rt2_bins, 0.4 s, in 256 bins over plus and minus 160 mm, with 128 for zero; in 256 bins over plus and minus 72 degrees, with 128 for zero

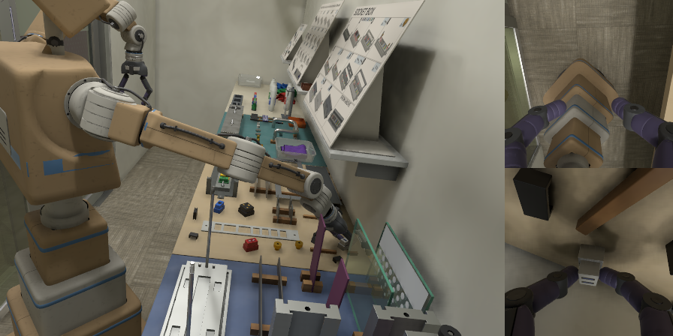R 619 -584 29, 65 -19 -74, 15 98 -12, 18, tips 0 -18 146, 0 17 147. L 346 235 283, 0 0 -100, 71 -70 0, 45, tips 0 31 146, 0 -31 146. Base. Camera -256 -967 627, 67 62 -40, 71 -69 12

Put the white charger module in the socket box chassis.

0 128 128 128 128 128 128 255 128 140 122 128 112 121 128 128 128 128 128 128 164 128 128 128 128 128 128 128 128 128
